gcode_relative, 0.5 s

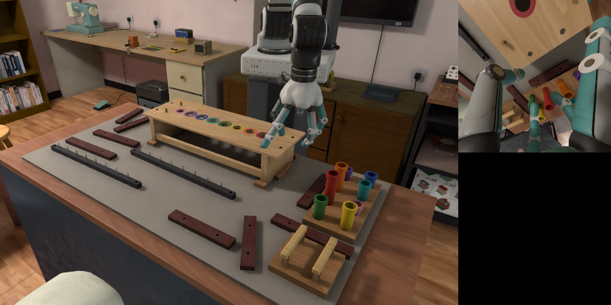R 581 195 183, 0 0 -100, 19 98 0, 64, tips 0 -40 147, 112 -36 130, 23 32 147, -24 32 147, -112 -36 130. Base. Camera 1354 310 571, -81 -32 -50, -36 93 0

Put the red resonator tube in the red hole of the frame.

G91 G1 X39.8 Y91.4 Z-15.0 A-0.1 B0.0 C-2.0 S64.0
M100 (index) 0.9 -0.3 -1.2
M100 (little) -0.9 -0.3 -1.2
